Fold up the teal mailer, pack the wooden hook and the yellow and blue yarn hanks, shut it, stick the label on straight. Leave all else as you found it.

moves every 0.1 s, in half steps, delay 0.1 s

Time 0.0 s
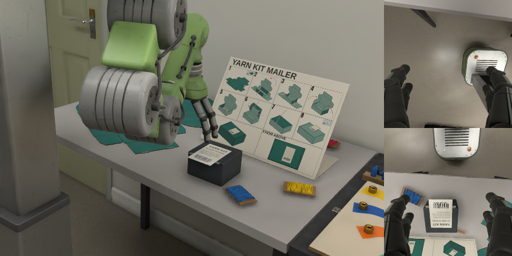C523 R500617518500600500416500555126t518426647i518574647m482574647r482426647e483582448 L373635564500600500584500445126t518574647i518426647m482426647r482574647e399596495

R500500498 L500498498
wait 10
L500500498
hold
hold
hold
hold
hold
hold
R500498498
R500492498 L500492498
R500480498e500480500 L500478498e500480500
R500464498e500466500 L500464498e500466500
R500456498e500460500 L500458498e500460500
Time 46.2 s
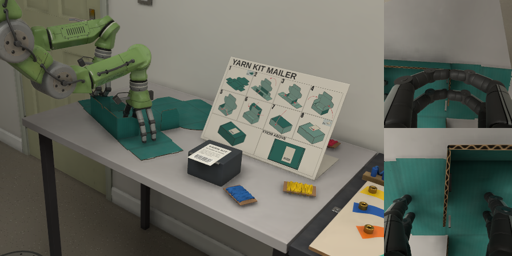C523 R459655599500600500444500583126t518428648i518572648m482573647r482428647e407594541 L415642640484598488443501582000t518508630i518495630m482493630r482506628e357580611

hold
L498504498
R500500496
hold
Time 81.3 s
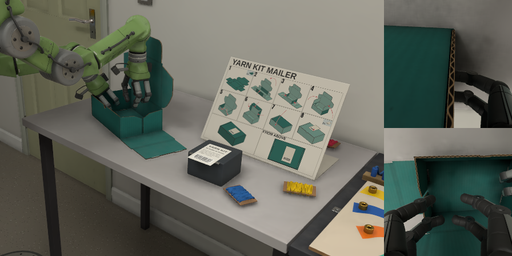C523 R454634615496600507444492583043t518471641i518530643m482515634r482485634e411588550 L428656650545586525445505583006t518511627i518489626m482489627r482510626e332600598

R459486601514500508500t500498492i500503493m500515497r500485497
R457492599512500508500t500501492i500501493
R455498599510500506500t500503493i500499494
R451504599506500504500t500501498i500498496r500498500
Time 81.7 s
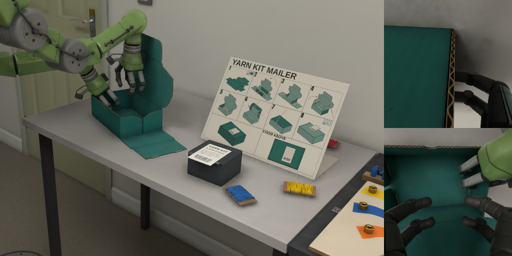C523 R446631633491599514445483582050t518468633i518533635m482530631r482470631e412583560 L428656650545586525445505583006t518511627i518489626m482489627r482510626e332600598

R449510597t500500499
R448514593t500499500i500499499
R456516579i500500499
R468518561
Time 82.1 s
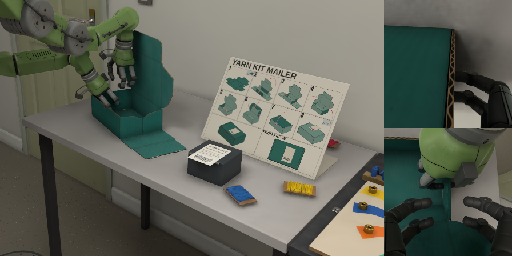C523 R434633655489598516445481581047t518469630i518531631m482532631r482468631e411573574 L428656650545586525445505583006t518511627i518489626m482489627r482510626e332600598

R485524534
R494530514
R500534504
R502534504
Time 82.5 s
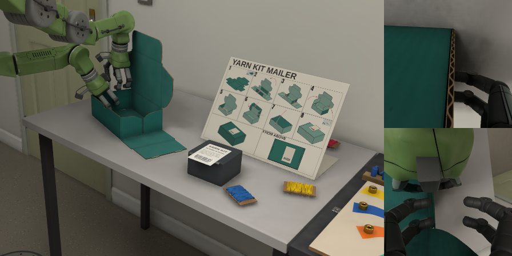C523 R430637661489598516445480581047t518469630i518532631m482532631r482468631e410566580 L428656650545586525445505583006t518511627i518489626m482489627r482510626e332600598

R504532502
R502538498502500502500
R502536498t500498503
R502534498t500497505r500497504
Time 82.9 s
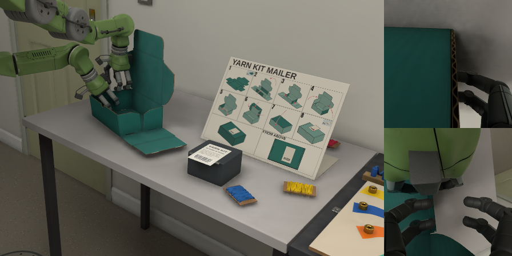C523 R431639662490598517446480581045t518471627i518532631m482532631r482471627e410565582 L427656650545586524445505583006t518511627i518489626m482489628r482511626e333599598

Rr500495505
Rt500495507r500494506
hold
Rt500494507r500493506
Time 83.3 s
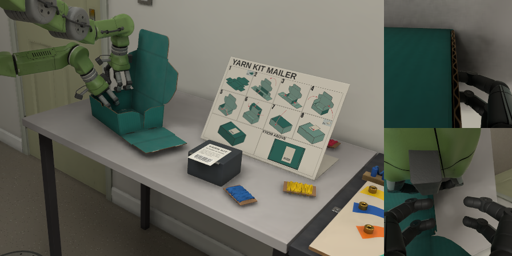C523 R431639662490598517446480582045t518471627i518532631m482532631r482472628e410564582 L427656650545586524444506583006t518511627i518489627m482489628r482511626e333600598

Rt500494507r500492506
Rt500493507r500492506
Rt500493507r500492506
Rr500492506 Lt501493497i500512494m500514492r500488495
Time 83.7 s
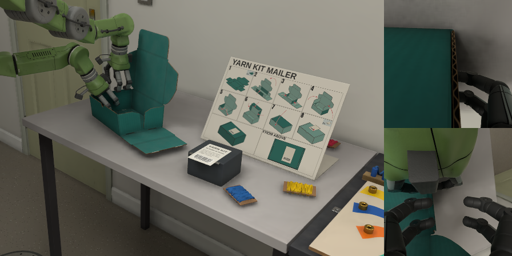C523 R431639662490598517446481582046t519470629i518532631m482532631r482470630e410564582 L427656650545586524444506583006t518511627i518489627m482489628r482511626e333600598

Rt500494507 L498528498t500497499i500505498m500506497r500495498
Rr500492505 L498530500t500501500i500501500m500501500r500499500
Rt500494506 L498534500i500499500m500499500r500501500
L498534500t500502500i500498500m500498500r500502500
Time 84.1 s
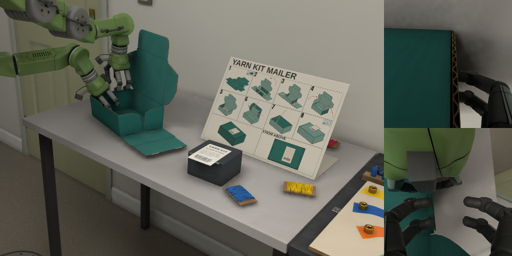C523 R431639662490598517446481582047t519469631i518532631m482532631r482469631e410564582 L427657650545586525444505583006t518511627i518489626m482489628r482511626e333600598

L498536500t500503500i500497500m500497500r500503500
L500538500t500505502i500495501m500495501r500505501
Rr500492503 Lt500506502i500494502m500493501r500506502
Lt500505503i500494503m500494502r500505504
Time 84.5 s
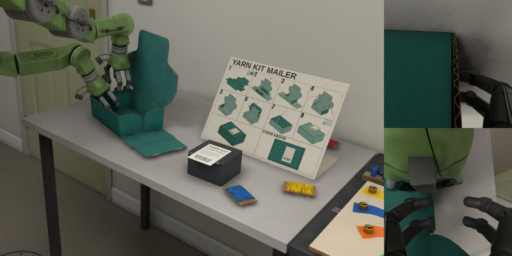C523 R431639662490598517445481581047t519468631i518532631m482532631r482469632e410563582 L427658650543587523444505583015t518516628i518485627m482485628r482515626e334599599

Lt500504502r500504504
Li500497502
Rt500495504r500493502 Lm500499501r500502501
Lm500499501
Lt500497500i500501500m500501500r500499500
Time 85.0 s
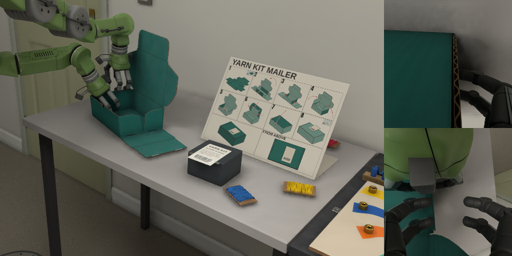C523 R431639662490598517445481581048t519468631i518532631m482532631r482468631e410563583 L427658650542588523444505583025t518521630i518480630m482480630r482520630e334599599

R502526496t499495504 L500534504t500494500i500505500m500505500r500495500
R502512494 L500532504
R506480492t500496504 L500528504i500505500m500505500r500495500
R510446488502498502500t500496503 L500524504t500498500i500505500m500505500r500495500
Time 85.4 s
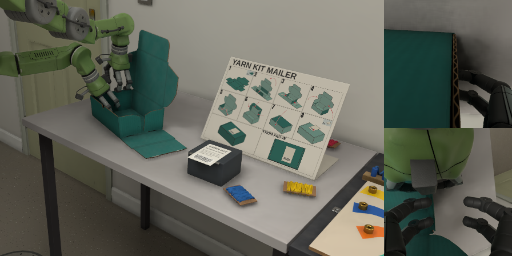C523 R430639662490598517445480581048t518468632i518532631m482532631r482466632e410565581 L427658650542588523444505582017t518516630i518483630m482483631r482517630e334599599

R523440465t500501499r500502499 L498522504t500498500
R536464431500500500500t500504497r500506498 L498518502504500494500t500497500
R548490409t500504496r500506498 L498516502t500500499i500503498m500504498r500497498
R551498405498500500500 L500514500t500497497i500508495m500509494r500492495
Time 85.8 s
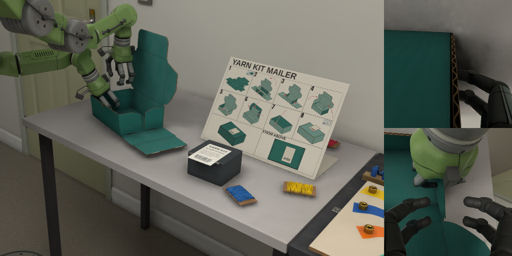C523 R435629654489598517445480581049t518466633i518532631m482532631r482465632e410574573 L427658651542588523444505582010t518513630i518487631m482487631r482512630e334599599

R551502405r500502499 Lt500495496i500511493m500512492r500489493
R549504405 Lt500496498i500509495m500510494r500492495
R549504405496500500500 Lt501500500i500504498m500505497r500496498
R549504405 Li500503498m500504497
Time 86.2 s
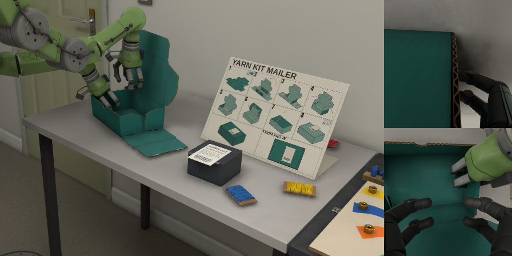C523 R445629634489598517445480581047t518468631i518532631m482532631r482468631e412583560 L428658651542588524443505582005t518511628i518490629m482490629r482511629e334599599

R549502405 Lt500501500i500502498m500503498r500497498
R549504405
R549504405496500498500 Li500502499m500503498r500497499
R549506405 Lr500497498
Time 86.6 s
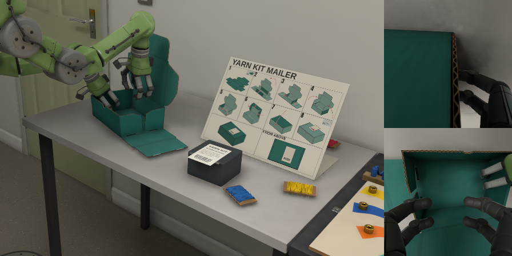C523 R454629617489598516445480581047t518468631i518532631m482532631r482468631e413587549 L428658651542587524443505582007t518513629i518489629m482489630r482511629e334599599

R550512407498496500500 Li500503499m500504498r500496498
R550524411498494500500 Li500503498
R546536415498490498500
R544550419498486498500
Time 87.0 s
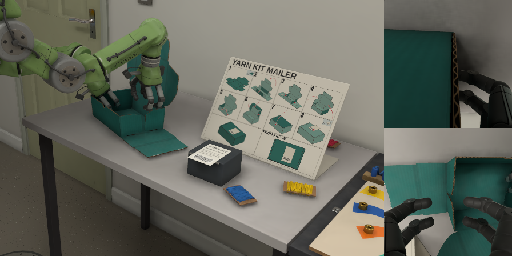C523 R466632595489598515443481580047t518469631i518532631m482532631r482468631e415590539 L428658651542587524443505582007t518513629i518489629m482489630r482511629e334599599

R540562427498484500500
R540568433498482500500
R536568437498480498500
R532564441500482498500
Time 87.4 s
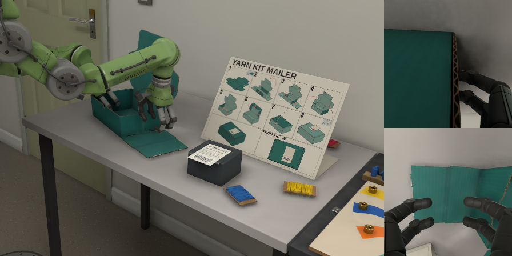C523 R475644579488598513434482573047t518469631i518532631m482532631r482468631e417592533 L428658651542587524443505582007t518513629i518490629m482489630r482511629e334599599

R525548455500486498500 L496514502
R515534472498492498500
R508524488498496498500
R500526498
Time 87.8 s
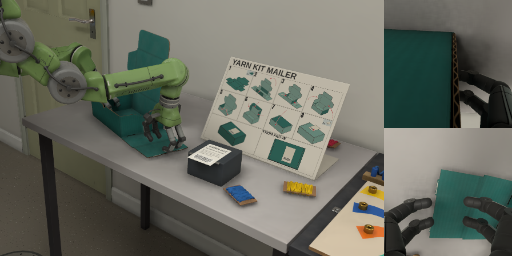C523 R481655569487598512426482565047t518468631i518532631m482532631r482468631e419593530 L428658651542587524443505582007t518513629i518490629m482489630r482511629e334599599

R498522502
R498520504 Lm500504497
R494512510
R486504516
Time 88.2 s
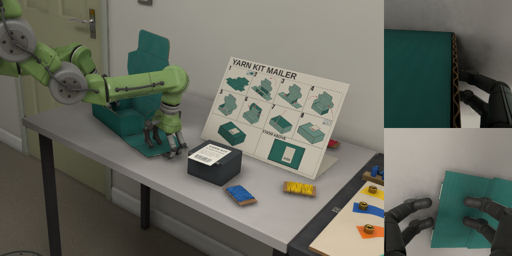C523 R481660568487599511426483565047t518468631i518532631m482532631r482468631e419593530 L428658651542587524443505582007t518513629i518490629m482489630r482511629e334599599

R486500514506500494500
R490496508514500486500 Lt500499500
R492492506517506478500
R494490508519514473500r500505499
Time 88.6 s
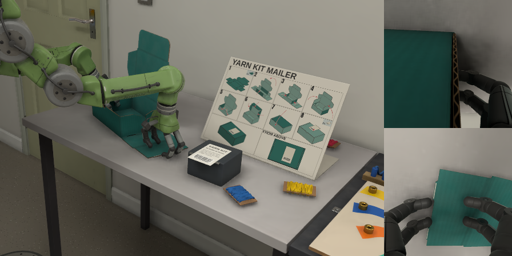C523 R480660571492599515425484565047t518469630i518532631m482532631r482465631e415595529 L428658651542587524443505582007t518513629i518490629m482489629r482511629e334599599

R494484512515524476500r500506499
R496478516512534482500r500507499
R497468520508538492500t501501500 Li500502499
R495458524504536500500r500507498 Lm500503498
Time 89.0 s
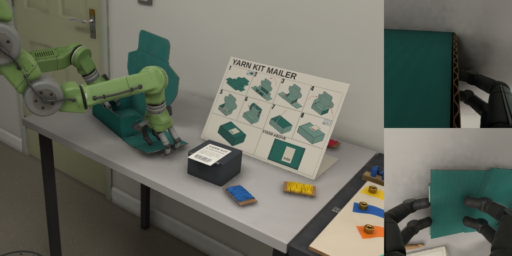C523 R481657572512596525435489575049t518467631i518532631m482532631r482466631e404600524 L428658651542587524443505582007t518513629i518490629m482489629r482511629e334599599

R487452530500528506500
R479452539496518512500t500503499r500505499
R477462537494506516500t500504499
R479480527497494520500
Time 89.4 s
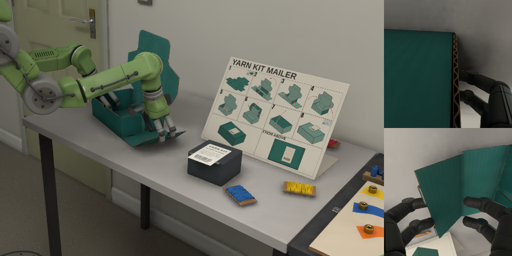C523 R479647578514596522451487586050t519466631i518532631m482532631r482470629e404599526 L427658651542587524443505582007t518513629i518490629m482489629r482512629e334599599

R483490520497488522500t500504499r500501501
R481492521497486524500r500500502
R481494523497486524500t499503498r500499503
R481496521497486524500r500499503
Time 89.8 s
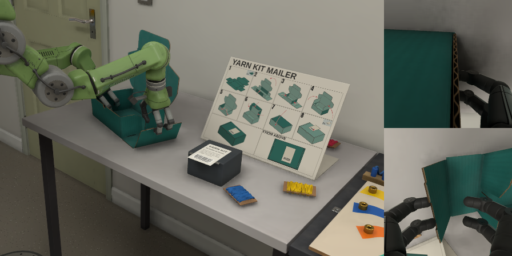C523 R475644582500598520448483584047t519469631i518532631m482532631r482472628e410595531 L427658651542587524443505582007t518513629i518490629m482489629r482512629e334599599

R488494514498490516500r500499502
R494496506 Lt500499499
Lm500503499
Rt500500501r500499500
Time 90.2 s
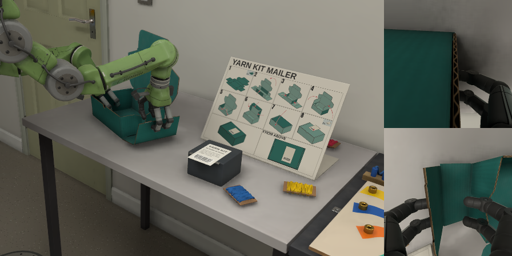C523 R473643585487597518445478580046t518470629i518532631m482532631r482469632e415592534 L427658651542587524443505582007t518513629i518490629m482489629r482512629e334599599

Rt500501501i500498500m500498500r500500499
R498500504i500495500m500495500r500503499 Lm500503498
R496500506502500500500t500501500
R494498510504500502500i500495500m500495500r500501499
R494498514504500504500i500495500m500495500
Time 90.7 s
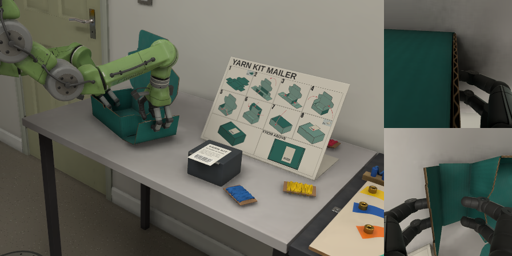C523 R472643585487597519445477580042t518470630i518528631m482528631r482470631e415592534 L427658651542587524443505582007t518513629i518490629m482490630r482512629e334599599

R493496520506500504500i500495500m500495500
R491496522508498506500i500495500m500495500 Lr500495497
R491498520508498506500i500495500m500495500
R490500518506500504500i500495500m500495500
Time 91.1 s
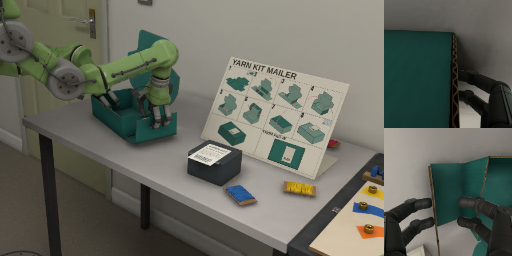C523 R471642589483596524445471578036t518470630i518522631m482522631r482470630e416592534 L427658651542587524443505582007t518513629i518490629m482490629r482512629e334599599

R488504516506500504500i500495500m500495500 Lr500494497
R490506512i500495500m500495500
R494510506t500498501i500495500m500495500
R498512502i500495500m500495500
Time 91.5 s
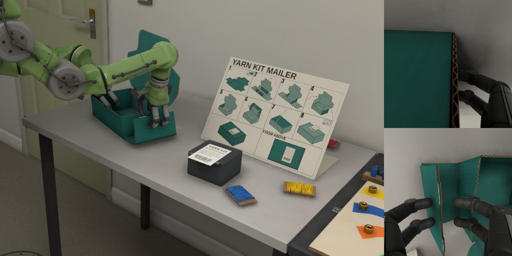C523 R469643592481594527446467577030t518469630i518516631m482516631r482470630e416592535 L427658651542587524443505582007t518513629i518490629m482490629r482512629e334599599

R502512498i500495500m500495500
R502512496t500499501i500495500m500495500r500500501
R502514496498500498500i500495500m500495500
R502514496i500495500m500495500
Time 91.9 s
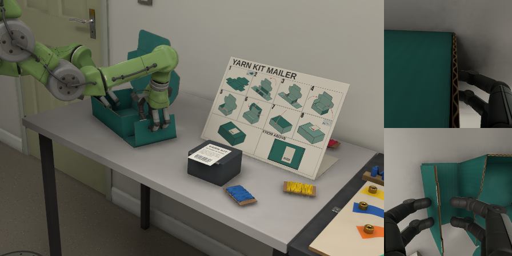C523 R470645591481595527446467577027t518467631i518510631m482510631r482469631e416593534 L427658651542587524443505582007t518513629i518490629m482490629r482512629e334599599

R502512498498500498500i500495500m500495500
R502512496t500503500i500497498m500497498r500505499
R502514496498500498500t500504500i500497497m500497497r500507498
R502514496t500504498i500497497m500497497r500507498
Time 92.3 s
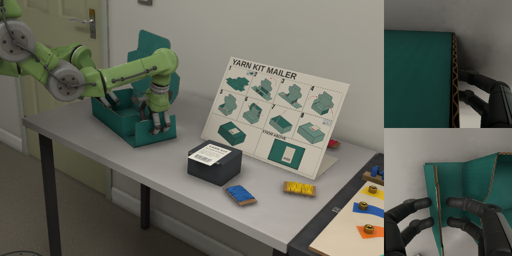C523 R470648590483595525445469578020t518469632i518505630m482505630r482470630e416593534 L427658651542587524443505582007t518513629i518490629m482490629r482512629e334599599

R502514498498500498500i500498499 Lt500498499i500501500
R502514496
R500512496498500500500
R500512496498500500500 Li500502499
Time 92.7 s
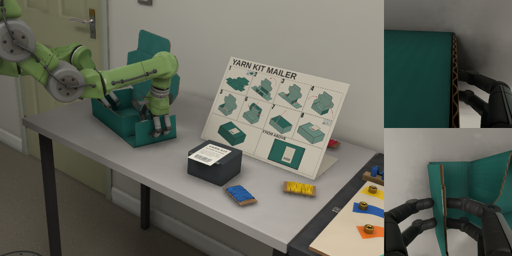C523 R471651589484596524445471578015t518472630i518503628m482503628r482474629e416594534 L427658651542587524443505582007t518513629i518490629m482490629r482512629e334599599

R500512498498500498500t500501500i500499500m500499500r500503500 Lm500502499
R500508500498500498500i500498499r500504500
R498496502t500502499m500498499r500505499 Lt500499499
R496482504i500497498m500497498r500505499 Li500501500
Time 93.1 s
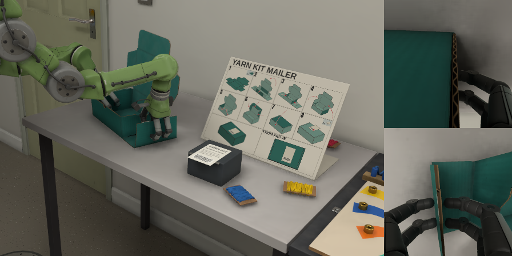C523 R472652588485596523445472579013t518473630i518501628m482502628r482474629e416594534 L427658651542587524443505582007t518513629i518490629m482490630r482512629e334599599

R492464510t500502499i500497498m500497498r500506498
R488452516t500502499i500497498m500497498r500506498
R483446524t500502499i500497499m500497499r500507498 Li500501499
R479444531i500498499
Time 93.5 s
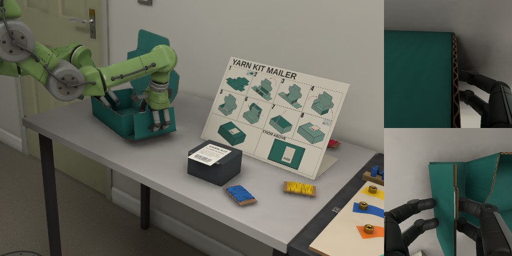C523 R470645590485596523445473579008t518475628i518498626m482499626r482477628e415593535 L427658651542587524443505582007t518513628i518490630m482490629r482512629e334599599

R473448539t500509499i500491498m500490498r500514497
R471456541i500490497m500490497r500515496 Lr500494496
R479474529t500509498i500490496m500490495r500516495 Li500502499
Ri500490493m500489493r500516493 Lt500498499r500493496
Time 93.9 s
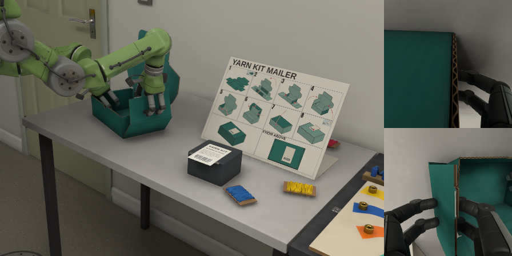C523 R466635597485596522445473579003t518477629i518496627m482497628r482478630e415591538 L427658651542587524443505582007t518513628i518490629m482490629r482512629e334599599

Rt501509496
Ri500491494r500516493
R500500500500500500500 L500500500500500500500
hold
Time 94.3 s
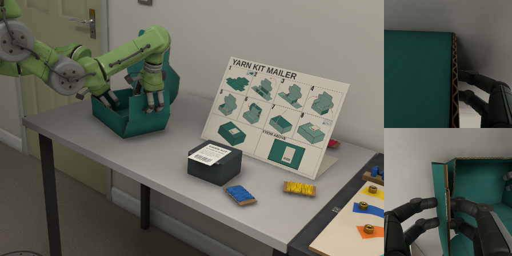C523 R465634598485596522445474579001t519478629i518495626m482495627r482478630e415590538 L427658651542588524443504582007t518513628i518490629m482490630r482512629e334599599

Ri500493496m500492496
hold
R494502500
R494504502
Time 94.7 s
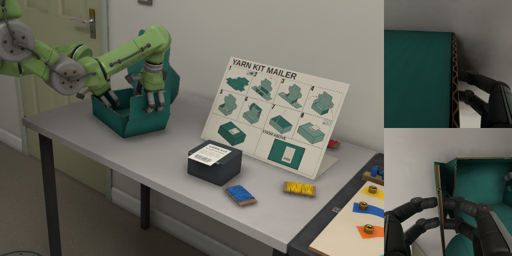C523 R466634598486597522445474579000t519478629i518494626m482495626r482479630e415590538 L428658652541588524443504582007t518513629i518490629m482490630r482512629e334599599

R490506504502500504500
R482506514504500506500 Lt500499499i500501499r500494497
R471500531
R463496541 Lm500501499
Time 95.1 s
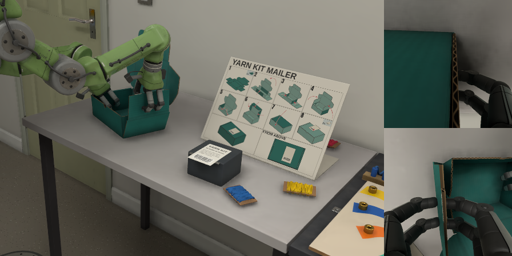C523 R464633600485596523445473579000t519478629i518495626m482495627r482479630e415590539 L427657651541588524443504582007t518513629i518490629m482490630r482512629e334599599

R467500539
R477502527i500494497m500493496r500515492 Lr500494496
Li500502499m500502499
R492504504 Lt500498499r500493496
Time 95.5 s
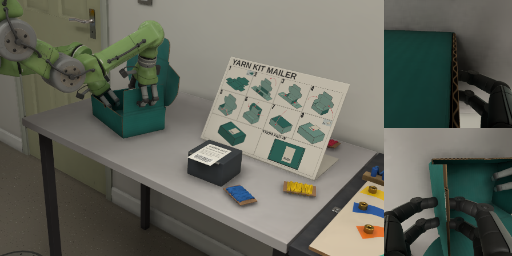C523 R459632607485596522445473579001t519478629i518495627m482496627r482479630e414590542 L427657652541588524443504582007t518513629i518490629m482490630r482512629e334599599

Lm500503499
Lm500502499
hold
hold
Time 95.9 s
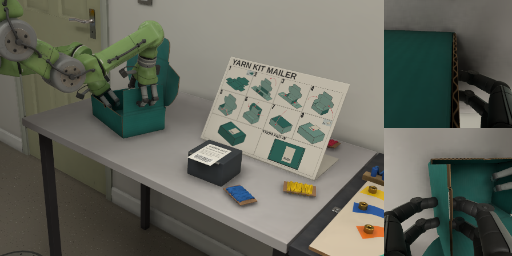C523 R459632607484596523445472579002t519478629i518496627m482496627r482479630e414590542 L427657652541588524443504582007t518513629i518490629m482490630r482512629e334599599

hold
R500506494i501493496r501514494
R508506488t500503498i500497498m500497498r500506497
R516510482500498502500t500499500i500500501m500500501r500499500 Li500501500
